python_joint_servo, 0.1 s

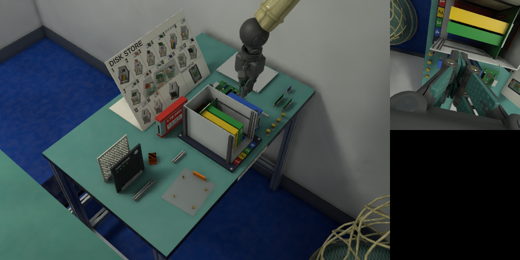R joints 152 24 1 120 -39 -36 -32, 626 -344 243, 1 0 -100, 81 -59 1, 0. Torso joints 695. Base. Camera 699 627 1187, 6 -63 -77, -99 -10 0
arm.servo_j([2.647, 0.424, 0.020, 2.086, -0.680, -0.635, -0.561])
arm.gripper.move(0.000)
torso.move(0.695)
base.move(0.000, 0.000, 0.000)

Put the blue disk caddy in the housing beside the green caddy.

arm.servo_j([2.645, 0.433, 0.004, 2.068, -0.668, -0.642, -0.799])
